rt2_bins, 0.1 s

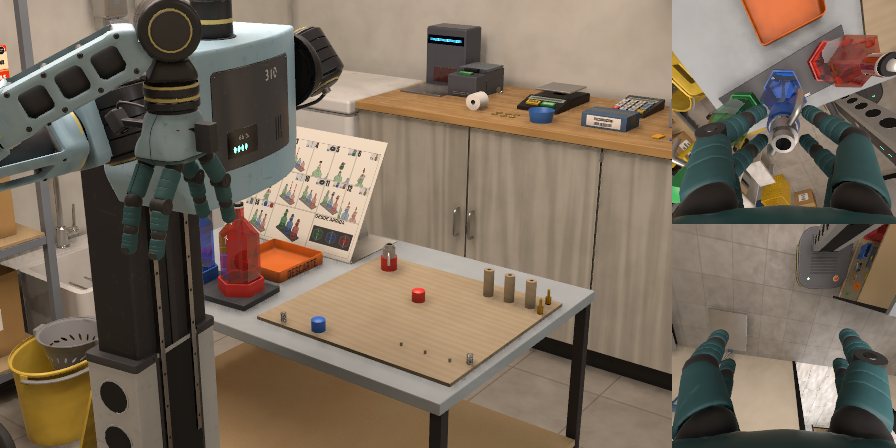R 239 -341 485, 0 0 -100, 0 100 0, 112, tips 19 -66 131, 19 66 131, -19 66 131, -19 -66 131. L -362 451 239, 1 0 -100, 83 -56 1, 35, tips 19 26 132, 19 -26 131, -19 -26 131, -19 26 131. Base. Camera 880 -1137 839, -46 82 -33, 88 48 -1

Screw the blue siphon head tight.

0 128 128 128 128 128 128 0 128 128 128 128 128 128 128 128 128 128 128 128 128 128 126 128 128 128 173 128 128 128 128 128 128 128 128 128 128 128 128 128 128 128
